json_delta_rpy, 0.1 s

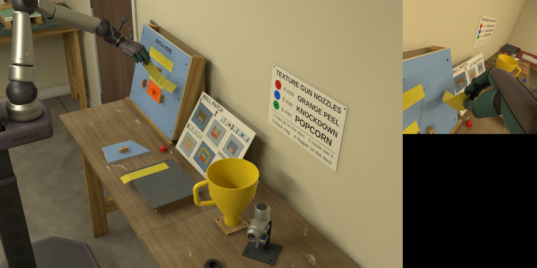R 616 22 401, 50 -5 -87, 31 -92 23, 0, tips 15 41 124, 23 52 125, 7 51 125, -10 43 56, -22 42 51. Base. Camera -215 -1934 1334, 42 74 -53, 87 -49 1

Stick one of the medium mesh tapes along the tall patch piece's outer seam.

{"arm": {"position": {"x": -1.4, "y": 28.4, "z": -5.1}, "rotation": {"roll": -1.9, "pitch": 1.6, "yaw": 3.8}}}
